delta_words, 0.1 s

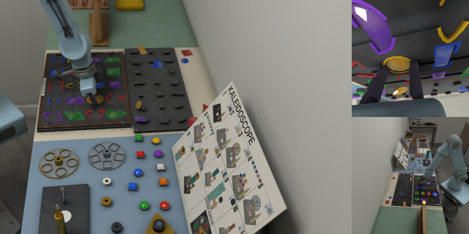R -200 849 1016, 22 97 4, -17 0 99, 40. Base. Camera 1672, 6 68 73, 100 -8 0

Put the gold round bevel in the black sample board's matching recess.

R down 1 tipaway 0 open 10
